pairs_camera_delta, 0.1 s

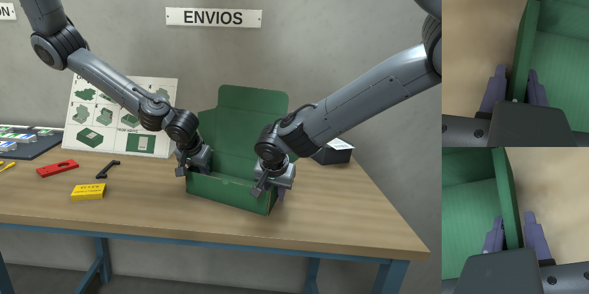R 152 128 778, 17 65 74, 91 19 -38, 24. L -60 83 867, 18 65 74, 90 18 -39, 24. Base. Camera 435, 3 -92 -38

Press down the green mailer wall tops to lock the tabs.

R: position x=+2 y=-32 z=-13 rotation rx=+1.0 ry=+0.3 rz=-0.5 | L: position x=+1 y=-32 z=-13 rotation rx=+1.1 ry=-0.1 rz=-0.2 | base forward=+0 left=+0 turn_left=+0.0
